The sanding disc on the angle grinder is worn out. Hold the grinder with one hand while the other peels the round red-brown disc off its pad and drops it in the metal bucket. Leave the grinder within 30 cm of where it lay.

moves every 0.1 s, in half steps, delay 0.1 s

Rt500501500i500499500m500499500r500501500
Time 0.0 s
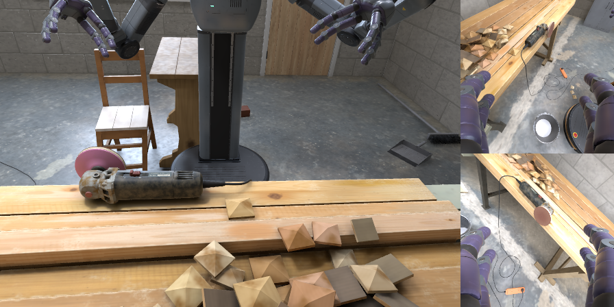C535 R396565489536559428438458434151t522413676i522587676m478587676r478413676e390602612 L580557476431562462449496586152t522588676i522412676m478412676r478588676e633573591

R513510483498498506500t500509500i500491500m500491500r500509500
R535524458498496514500t500512500i500488500m500488500r500512500
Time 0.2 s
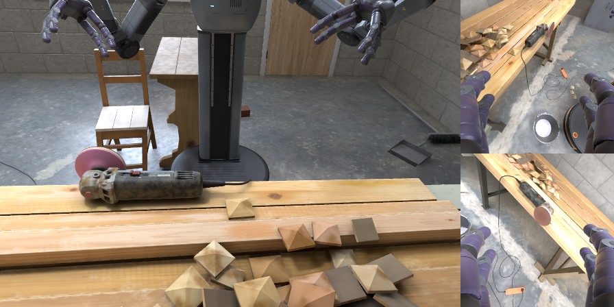C535 R396565489536559428438458434151t522413676i522586676m478586676r478414676e390602612 L580557476431562462449496586152t522588676i522412676m478412676r478588676e633573591

R551536440499494518500t500511500i500489500m500489500r500511500
R557540431498492522500t500508499i500490499m500490499r500510499
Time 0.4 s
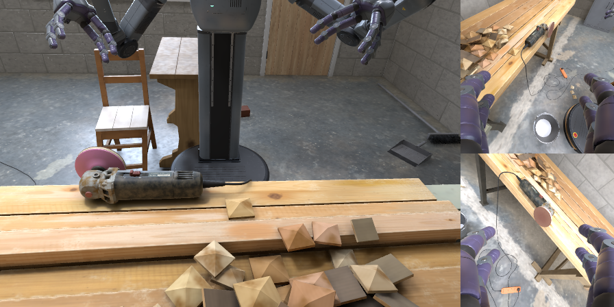C535 R401569483534561429442454433135t522423676i522577676m478577676r478423676e389601611 L580557477431562461449497586152t522588676i522412676m478412676r478588676e633573591

R558542427497492524500t500505500i500489500m500489500r500511500
R561542426497492524500t500505500i500489500m500489500r500511500
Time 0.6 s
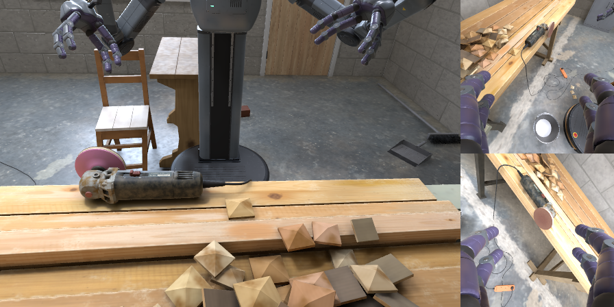C535 R408574475531564429449449431125t522428676i522571676m478571676r478429676e385598609 L580557476431562461449496586152t522588676i522412676m478412676r478588676e633573591

R561542426497492524500t500506500i500488500m500488500r500512500
R560542428495492524500t500508500i500496500m500496500r500504500
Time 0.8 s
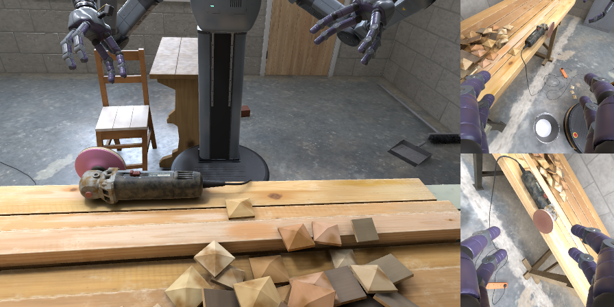C535 R414579467527566430456444430115t522430676i522565676m478565676r478436676e381595604 L580557476431562461449497586152t522588676i522412676m478412676r478588676e633573591

R562542428496492522500t500508500i500496500m500496500r500504500
R562542428496492522500t500508500i500497500m500497500r500503500
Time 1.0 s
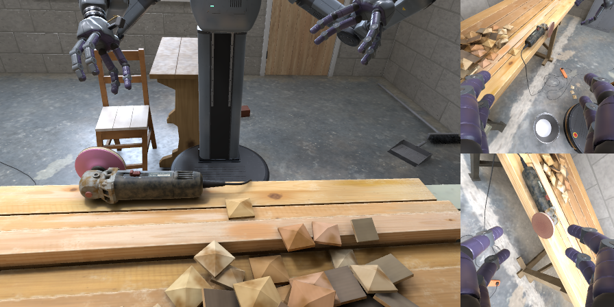C535 R421583459523568430464440429106t522435676i522560676m478560676r478440676e378591598 L580557476431562461449497586152t522588676i522412676m478412676r478588676e633573591

R561542426495490524500t500500501i500492500m500492500r500508500
R561542426495490524500t500510500i500477498m500477498r500523498
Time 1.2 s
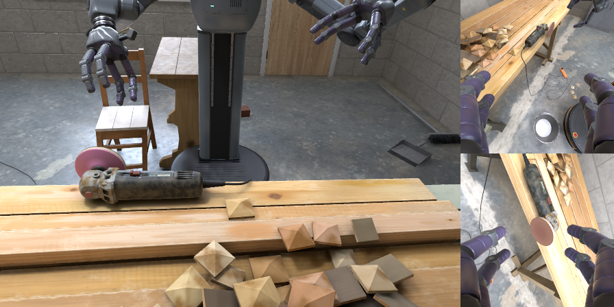C535 R427588451519569431471436428100t522440676i522559676m478559676r478441676e377588590 L580557476431562461449497586152t522588676i522412676m478412676r478588676e633573591

R560542428496492522500t500501500i500499500m500499500r500501500
R562542428498492522500t500502499i500506500m500506500r500494500
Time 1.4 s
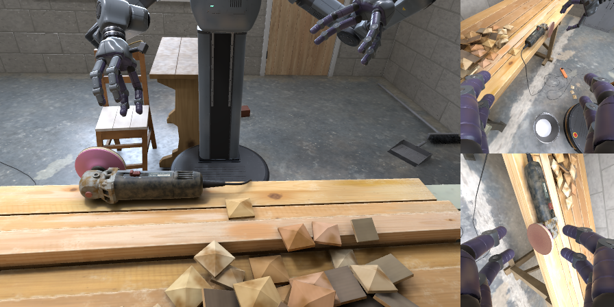C535 R434593442515570431480433428084t522443677i522547675m478547675r478453675e380587581 L580557476431562461449497586152t522588676i522412676m478412676r478588676e633573591

R563542427497490524500
R563542427495490524500
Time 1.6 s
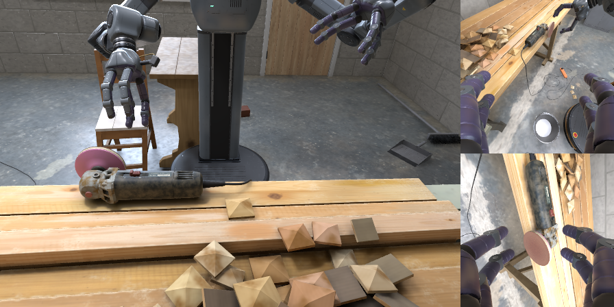C535 R440598434511571431488432428093t522442676i522554676m478554676r478446676e385588572 L580557476431562461449497586152t522588676i522412676m478412676r478588676e633573591

R559540432496492522500
R555534439496494520500
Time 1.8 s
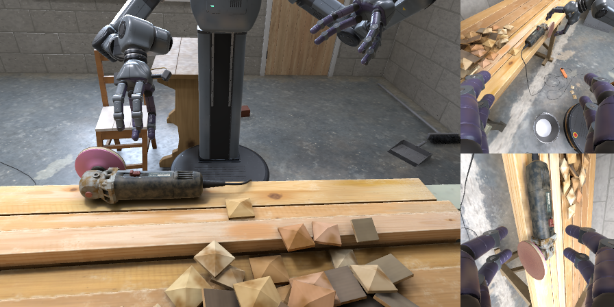C535 R447603426507571430497430428096t522442676i522557676m478557676r478443676e392589564 L580557476431562461449497586152t522588676i522412676m478412676r478588676e633573591

R537522457496494513500
R516510482
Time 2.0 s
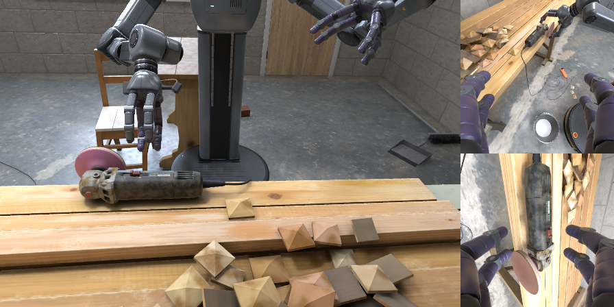C535 R452606420504571430504430429096t522442676i522557676m478557676r478443676e398590558 L580557476431562461449496586152t522588676i522412676m478412676r478588676e633573591

hold
R499498502
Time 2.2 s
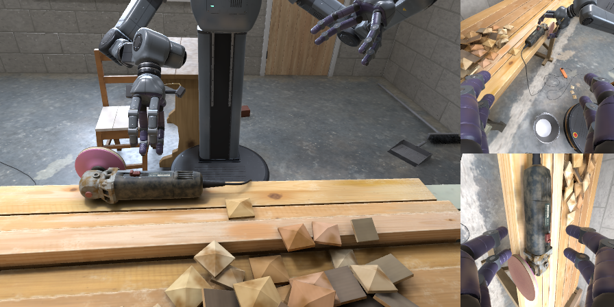C535 R453607419504571430505430429096t522442676i522557676m478557676r478443676e400590556 L580557476431562462449496586152t522588676i522412676m478412676r478588676e633573591

hold
hold
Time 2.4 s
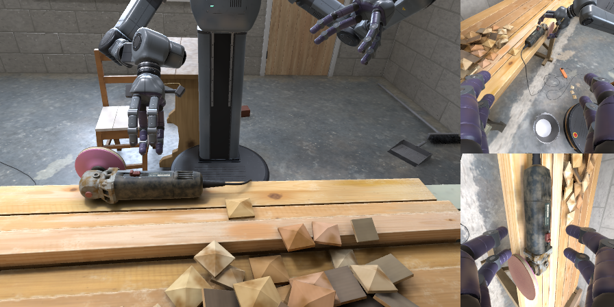C535 R453607419504571429505429429096t522442676i522557676m478557676r478443676e400590556 L580557476431562461449497586152t522588676i522412676m478412676r478588676e633573591

R501506488510500501500t500502500i500499500m500499500r500501500
R499512475520500502500t500506500i500492500m500492500r500508500
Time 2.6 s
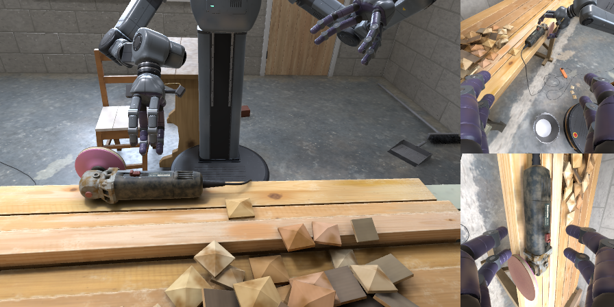C535 R453607419504571430505430429096t522442676i522557676m478557676r478443676e400590556 L580557476431562461449496586152t522588676i522412676m478412676r478588676e633573591

R500514465527500501500t500503500i500497500m500497500r500503500
R501516461530502503500t500507500i500491500m500491500r500509500
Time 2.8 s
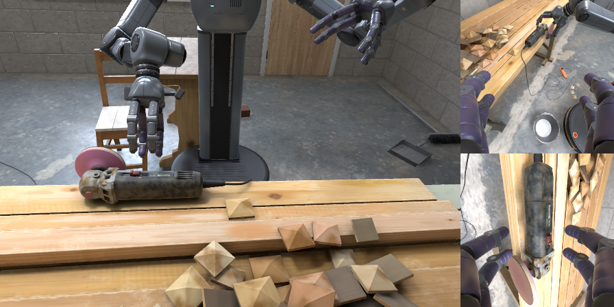C535 R453609415503577437506437423089t522446676i522554676m478554676r478446676e403588552 L580557476431562461449497586152t522588676i522412676m478412676r478588676e633573591

R501516459530502503500t500499500i500502500m500502500r500498500
R503518461530500503500
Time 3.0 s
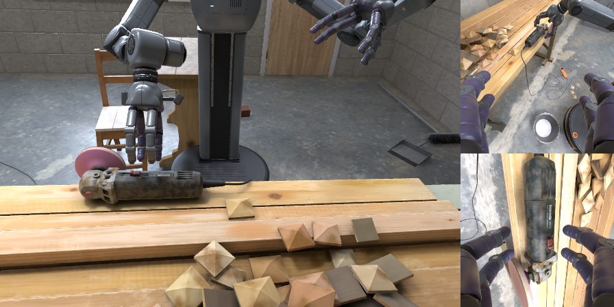C535 R453611411502584447506446416084t522448676i522551676m478551676r478449676e409584545 L580557476431562461449497586152t522588676i522412676m478412676r478588676e633573591

R502520465529500502500
R501524469525500501500
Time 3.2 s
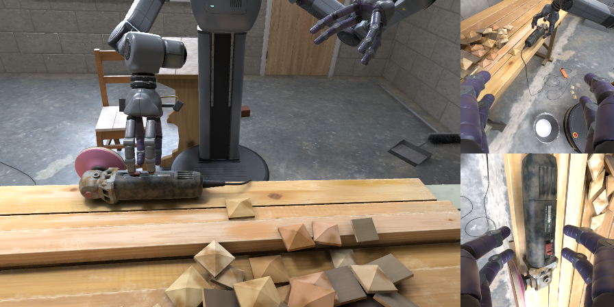C535 R453614407502590457506457410088t522446676i522553676m478553676r478447676e416578537 L580557476431562461449497586152t522588676i522412676m478412676r478588676e633573591

R501530475520500502500
R500530479515500500500t500505500i500496500m500496500r500504500
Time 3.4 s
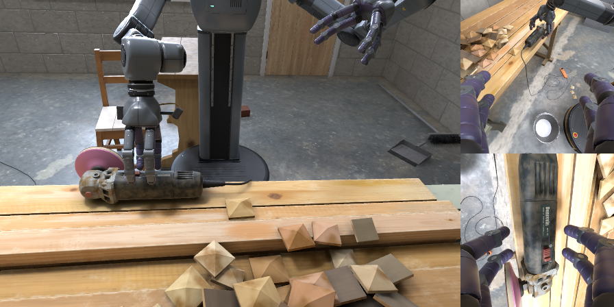C535 R453617404502594466506466406090t522446676i522554676m478554676r478446676e423572531 L580557476431562461449497586152t522588676i522412676m478412676r478588676e633573591

R501532484512500501500i500495500m500495500r500505500
R499530487510502503500t500505500i500495500m500495500r500505500
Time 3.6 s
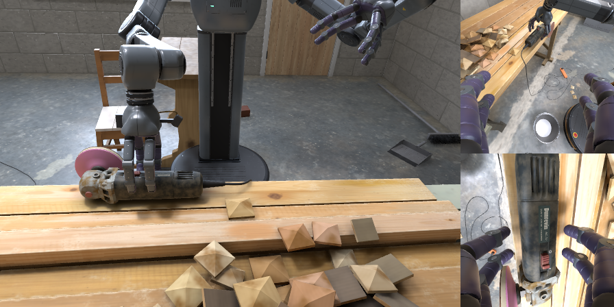C535 R453621402502596471506471405086t522448676i522553676m478553676r478447676e429568528 L580557476431562461449497586152t522588676i522412676m478412676r478588676e633573591

R500516492504502501500t500504500i500495500m500495500r500505500
R499504498500500500500t500507499i500490499m500490499r500510499
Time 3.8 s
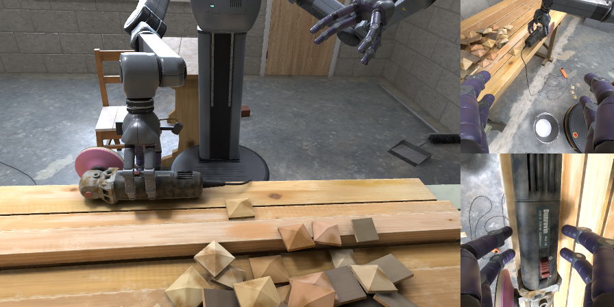C535 R454624401501597475506475403080t522451676i522550676m478550676r478450676e435563525 L580557476431562461449497586152t522588676i522412676m478412676r478588676e633573591

Rt500502500i500497500m500497500r500503500
Rt500507499i500490499m500490499r500510499
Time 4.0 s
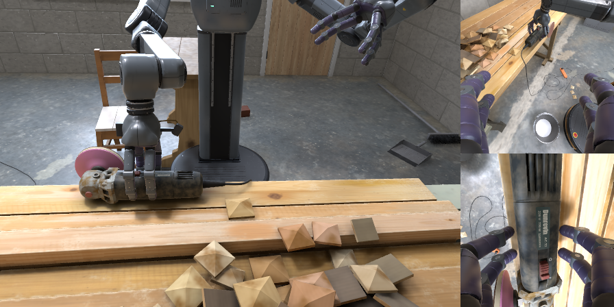C535 R453624401501597474506474404071t522455675i522545675m478545675r478455675e436562525 L580557476431562462449496586152t522588676i522412676m478412676r478588676e633573591

Rt500516498i500478496m500478496r500522496
Rt500527494i500464490m500464490r500536490
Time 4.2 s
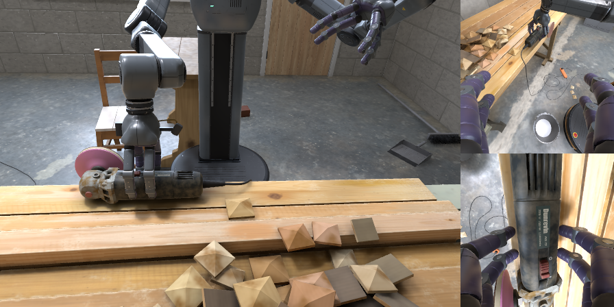C535 R453624401501597474506474404066t522457675i522542675m478542675r478457675e436563525 L580557476431562462449497586152t522588676i522412676m478412676r478588676e633573591

Rt500528492i500461487m500460487r500541487
hold
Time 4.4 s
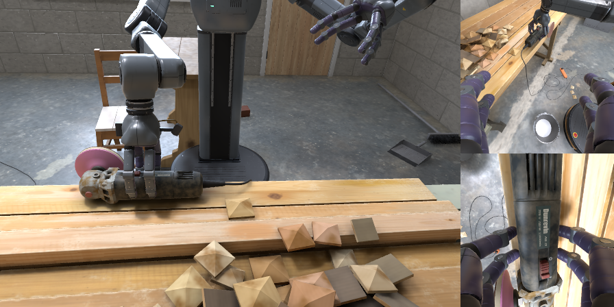C535 R453624401501597475506475403061t522459675i522539675m478540675r478459675e436563525 L580557476431562462449496586152t522588676i522412676m478412676r478588676e633573591

Ri500462488
hold
Rt500526493
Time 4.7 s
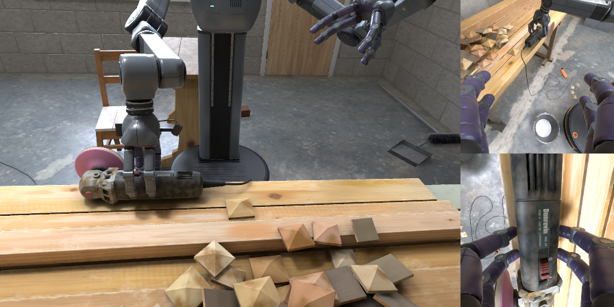C535 R453624401501597475506475403060t522460675i522539675m478540675r478459675e436562525 L580557476431562462449496586152t522588676i522412676m478412676r478588676e633573591

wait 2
R501474513 L484500504504500495500t500492500i500509500m500509500r500491500
R499448527 L469500508505500489500t500488500i500512500m500512500r500488500
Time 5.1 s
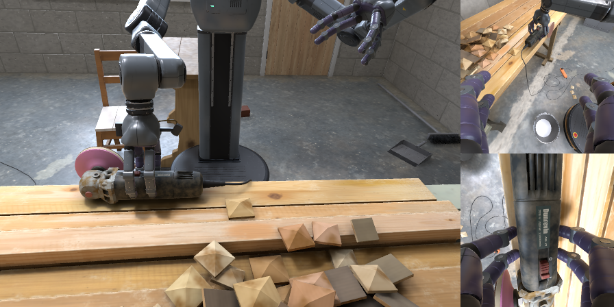C535 R453624401501597475506475403060t522460675i522539675m478540675r478459675e436562525 L580557476431562462449496586152t522588676i522412676m478412676r478588676e633573591

R498424535501502498500 L456498514508498488500t500489500i500511500m500511500r500489500
R505412541504504495500 L450496521508498486500t500499501i500503501m500503501r500497501
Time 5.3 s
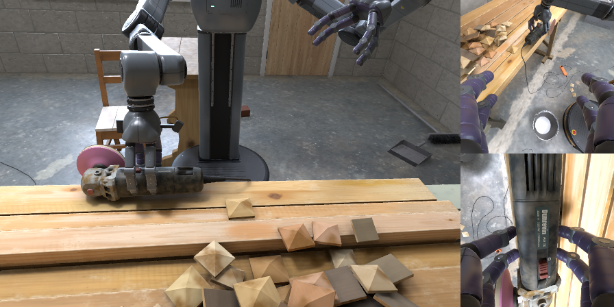C535 R453622404501597475506475403059t522459675i522537675m478538675r478459676e431566527 L577558476434565463449496586141t522580676i522420676m478420676r478580676e634572589

R520420545513510491500 L452496522509498484500t500491502i500517503m500517503r500483503
R532432549522516488500 L453498518509498482500t500501500i500502500m500502500r500498500
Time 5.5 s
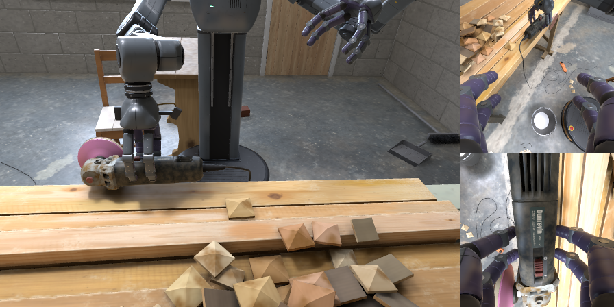C535 R453614408503597476504476403058t522459675i522537675m478537675r478459676e427567528 L571558478438570465448496585133t522576676i522424676m478424676r478576676e634570587

R535452543525518486500 L451502513509500482500t500499499
R537468538525518484500 L448502514511500484500t500501499i500499499m500499499r500501499
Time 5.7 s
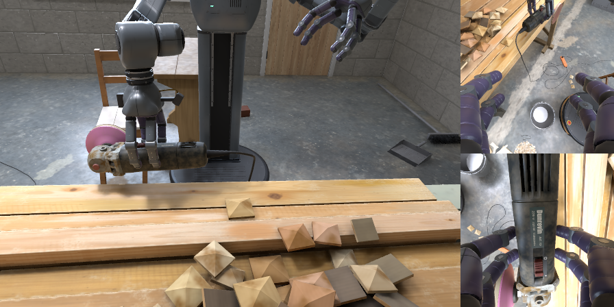C535 R457609413506598484497484401058t522459675i522537675m478537675r478459676e428566527 L566558480443576467447497584120t522572678i522433678m478433678r478567678e634567584

R535480537526518482500 L445498517511498484500t500487501i500518501m500518501r500482501
R533478537526518482500 L447498518509498484500t500496500i500504500m500504500r500496500
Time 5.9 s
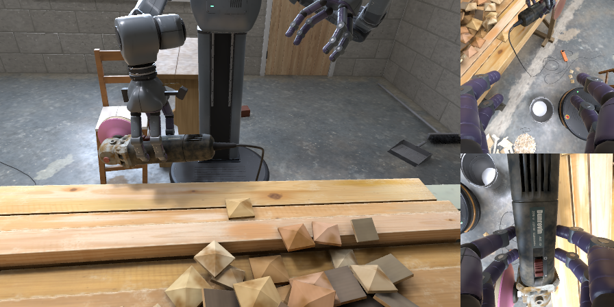C535 R461608418512599493490494401058t522459675i522537675m478537675r478459676e431565526 L561559481448580471446496584128t522575677i522428677m478428677r478572677e633566579

R533480539525518484500e517484492 L449498519509500484500t500502499i500493499m500493499r500507499
R535484537525518484500e514486494 L447498516509500484500i500487498m500487498r500513498
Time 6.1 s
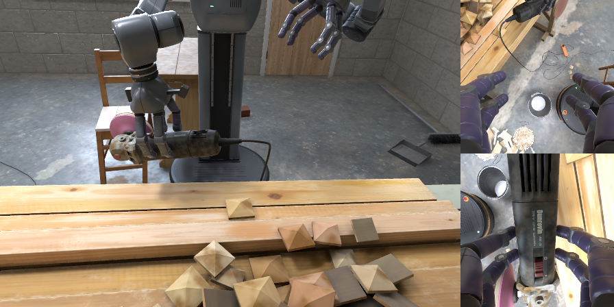C535 R464607422519598501482505402058t522459675i522537675m478538675r478459676e433564526 L555559482454585473445497584108t522567677i522440678m478440678r478560678e631564574

R533486537527518485500 L447498516509498484500e473480449
R531486536528518483500 L447500516509498482500e478468452
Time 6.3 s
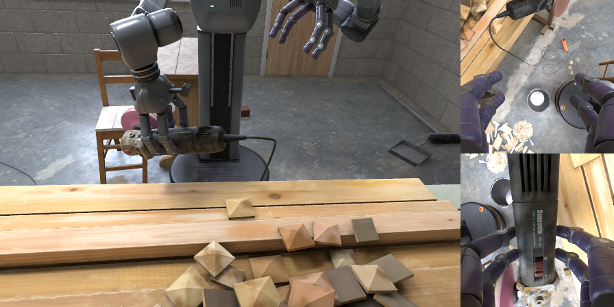C535 R469607426525596509476515404058t522460675i522537675m478538675r478459676e434564525 L549559484460588476445497584124t522572676i522429677m478429677r478571677e628563568

R531486538526518482500 L447500516509500482500e480460453
R533488539526518482500 L447500518511500484500e478458454
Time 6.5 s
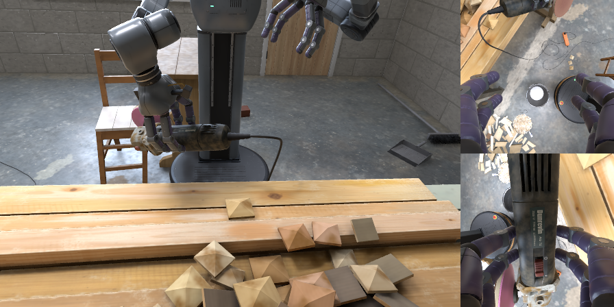C535 R472607430532593516471526408058t522460675i522537675m478538675r478459676e436564525 L543559485466592480444498583128t522573676i522427676m478427676r478573676e625559563

R533488539527518485500 L447500518511498484500e475460455
R533486539527518485500 L447500516509498484500e468460453
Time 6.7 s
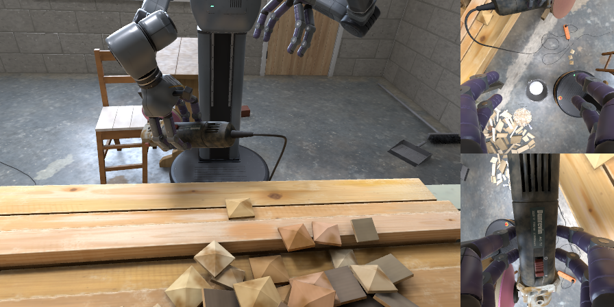C535 R476607434540589522466537413058t522460675i522537675m478538675r478460676e437566526 L538560487472595484444498583128t522573676i522427676m478427676r478573676e623555557

R533490539526518482500e497522510 L447500516509500484500e465458457
R531492538526518482500e488522513 L447500516509500484500e462456458
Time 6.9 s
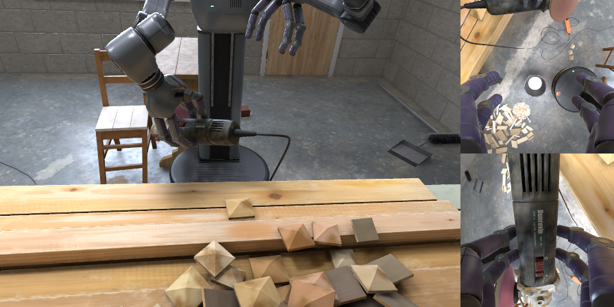C535 R481606438547584528463547420058t522460675i522538675m478538675r478460676e438568527 L532560488479597487443498582128t522573676i522427676m478427676r478573676e619550552

R529490537528518483500e481522515 L446500516509498484500e458456459
R529490537528518481500e480524517 L445502517509498484500e455456460
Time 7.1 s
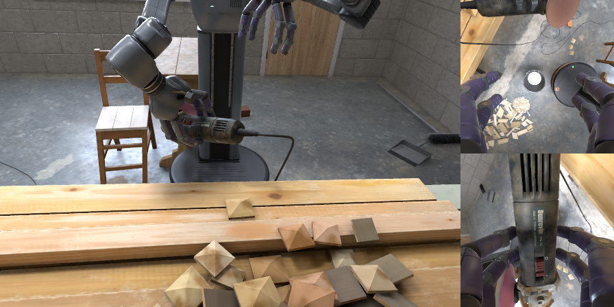C535 R484607442554578532461557428058t522461675i522538675m478539675r478460676e436571529 L526561490485598491443499582128t522573676i522427676m478427676r478573676e615545547

R529492537526518481500e477528521 L445506517508500486500e456458464
R531490538526518482500e476532526 L447510516508500488500e459460469
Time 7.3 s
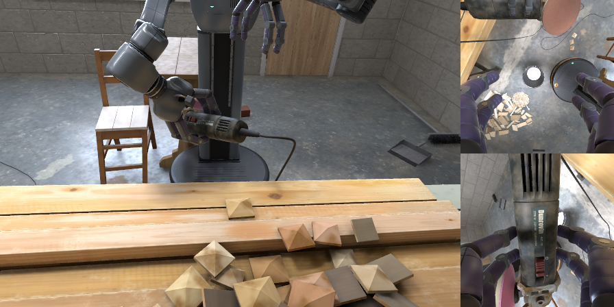C535 R488607447562570535460567437058t522461675i522538675m478539675r478461676e434575531 L520561491492599494442500581128t522573676i522427676m478427676r478573676e610540542

R532492540528518483500e477534529 L452514515507500492500e465466477
R532492540528518481500e472534532 L456516514504500495500e471470483
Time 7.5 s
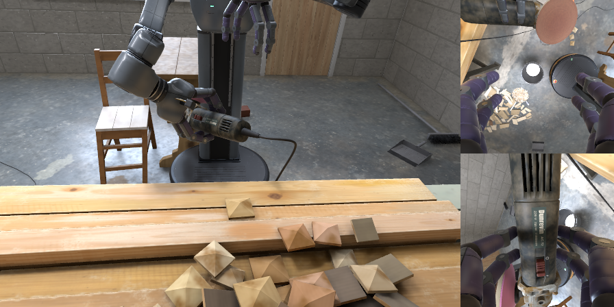C535 R492607451569563537460575446058t522462675i522539675m478540675r478461676e431579534 L514563493497600498442500581128t522573676i522427676m478427676r478573676e605536539

R532492540526518481500e469536535 L459520513e479472488
R532492540526518481500e472538538 L460522516501500498500e482474491
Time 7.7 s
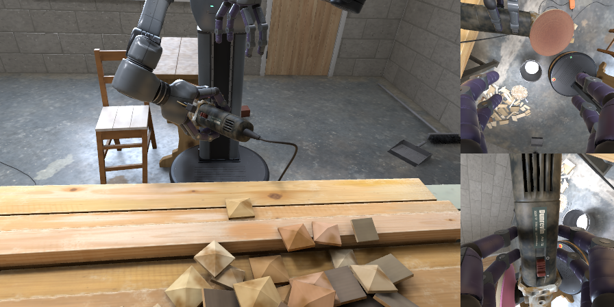C535 R496607455575554537462582457058t522462675i522540675m478540675r478462676e428583537 L510565494499600500442500581128t522573676i522427676m478427676r478573676e601532537

R532494540528518481500i500461487r500536487e481540543 L463524514e483476493
R533494539526518481500e493546546 L465524513e487480494
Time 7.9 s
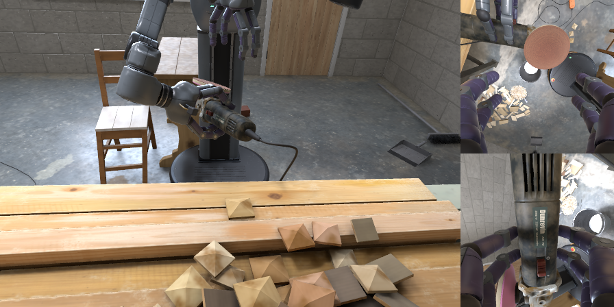C535 R500607459581546536465588468058t522462675i522540675m478541675r478462676e425588542 L505567495501600500442500581128t522573676i522427676m478427676r478573676e599529536

R533494539526518481500e498548549 L472520511e489490495
R529492536524516482500e501540546 L481514509
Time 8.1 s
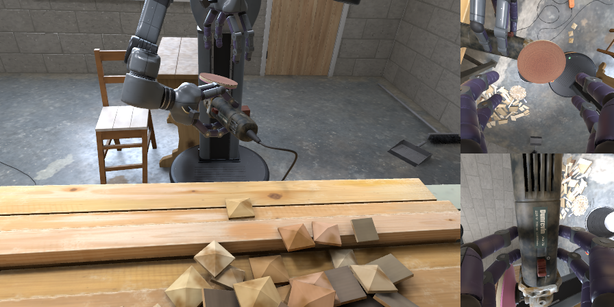C535 R504607463586537534469593479058t522463675i522540675m478541675r478463675e424593547 L501570496501600500442500581128t522573676i522427676m478427676r478573676e597527535

R517492521513510489500 L490508507
hold
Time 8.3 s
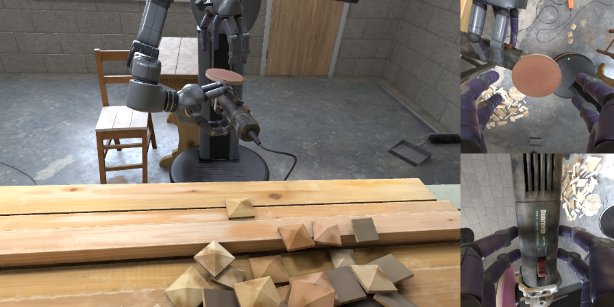C535 R507606467591528531474596489058t522463675i522540675m478541675r478463675e424598552 L499572497501600500442500581128t522573676i522427676m478427676r478573676e596526534

hold
hold
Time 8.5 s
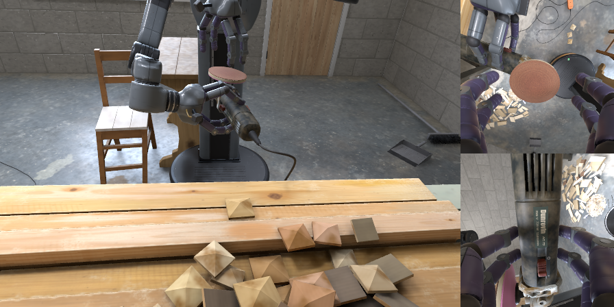C535 R508606468592527530475596491058t522463675i522541675m478541675r478463675e424599554 L498573497500600500442500581128t522573676i522427676m478427676r478573676e595526534

hold
hold
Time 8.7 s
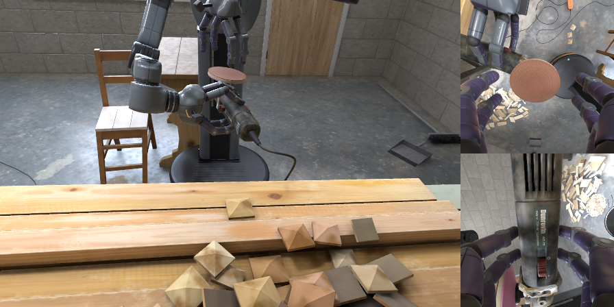C535 R508607467591527530475596491058t522463675i522541675m478541675r478463675e424599553 L498573497500600500442500581128t522573676i522427676m478427676r478573676e596527534

L500496506
L500494506
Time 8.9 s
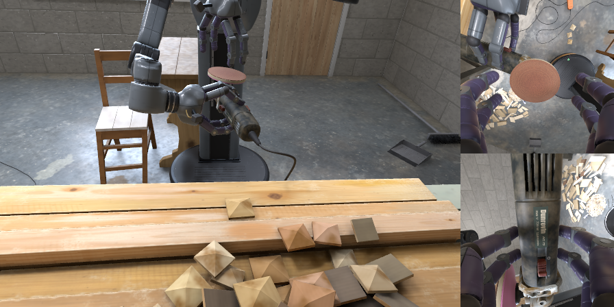C535 R508606467591527530475596491058t522463675i522541675m478541675r478463675e424599553 L498573497500600500442500581128t522573676i522427676m478427676r478573676e596527534

hold
hold
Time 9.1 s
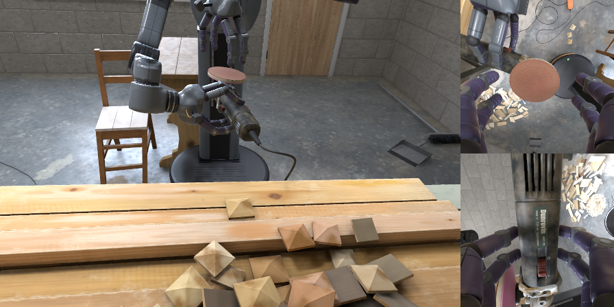C535 R508606468591527531475596491058t522463675i522541675m478541675r478463675e424599553 L498572497500600500442500581128t522573676i522427676m478427676r478573676e596526534

hold
hold
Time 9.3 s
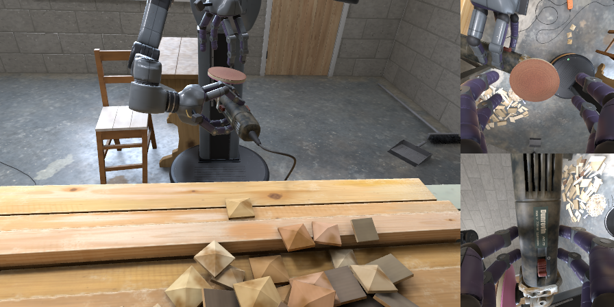C535 R508606467591527531475596491059t522463675i522541675m478541675r478463675e424599553 L498572497500600500442500581128t522573676i522427676m478427676r478573676e596526534

R503492505504500495500 L507506506500502500500
R505494506507500490500 L512514508500504500500
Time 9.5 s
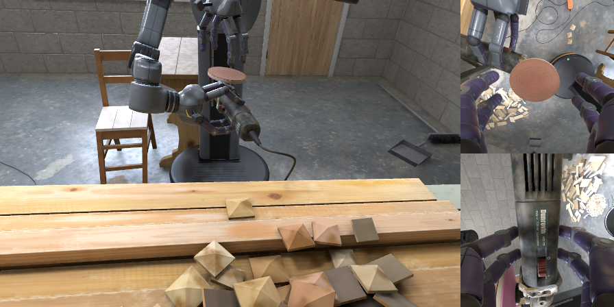C535 R508606467591527531475596491058t522463675i522541675m478541675r478463675e424599553 L498572497500600500442500581128t522573676i522427676m478427676r478573676e596526534

R507498506508500486500 L515518506499506502500
R508498507509500484500 L515518506499506502500
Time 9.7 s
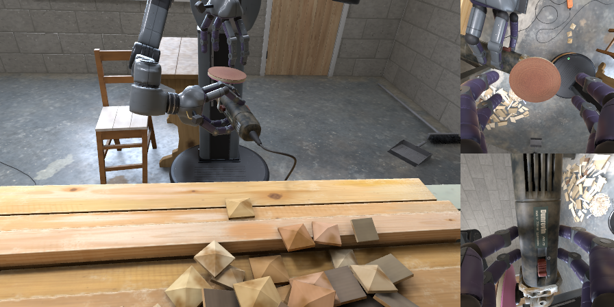C535 R509607468592523531479597493058t522463675i522541675m478542675r478463675e425599554 L500574498500600500443500582128t522573676i522427676m478427676r478573676e597527535

R508498507508500486500 L512516508500504500500
R507494504505500489500 L510514507500504500500
